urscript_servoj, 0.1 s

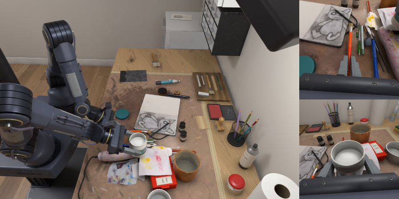R joints -3 26 10 136 26 -50 145, 500 -150 113, 89 3 -45, 4 -100 -1, 68. L joints -59 47 -13 130 67 -40 152, 406 -10 31, 73 -1 -68, -3 -100 -2, 7. Torso joints 389. Camera 568 -639 830, -3 73 -68, 100 4 0
servoj([-0.0545, 0.4600, 0.1702, 2.3742, 0.4548, -0.8653, 2.5314]) # right
rq_move(97) # right
servoj([-1.0255, 0.8218, -0.2278, 2.2645, 1.1757, -0.6907, 2.6499]) # left
rq_move(239) # left
set_torso([0.389])

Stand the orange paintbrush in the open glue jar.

servoj([-0.0537, 0.4619, 0.1704, 2.3755, 0.4524, -0.8689, 2.5333]) # right
rq_move(118) # right
servoj([-1.1032, 0.7299, -0.2871, 2.2611, 1.2830, -0.6476, 2.4058]) # left
rq_move(255) # left
